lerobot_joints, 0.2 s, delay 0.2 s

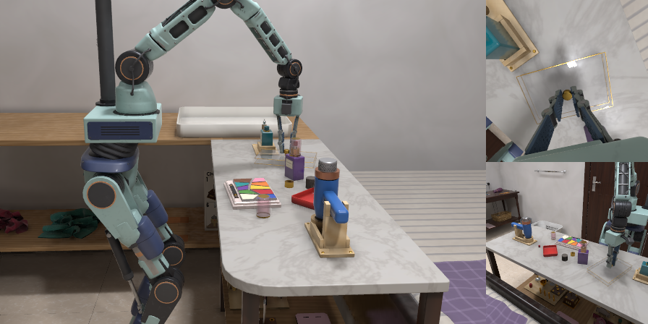R joints 4 45 18 98 -21 41 -47, 544 85 62, 0 -1 -100, 95 -30 1, 21. Torso joints 378. Base. Camera 229 -1731 537, 8 96 -28, 100 -8 2
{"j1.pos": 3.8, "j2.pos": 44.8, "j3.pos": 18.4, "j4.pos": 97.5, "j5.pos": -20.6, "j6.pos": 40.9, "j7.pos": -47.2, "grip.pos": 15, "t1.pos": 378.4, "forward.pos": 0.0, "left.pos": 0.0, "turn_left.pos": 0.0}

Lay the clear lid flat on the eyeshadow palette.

{"j1.pos": 6.5, "j2.pos": 36.6, "j3.pos": 20.5, "j4.pos": 97.8, "j5.pos": -17.1, "j6.pos": 48.8, "j7.pos": -48.3, "grip.pos": 8, "t1.pos": 378.5, "forward.pos": 0.0, "left.pos": 0.0, "turn_left.pos": 0.0}
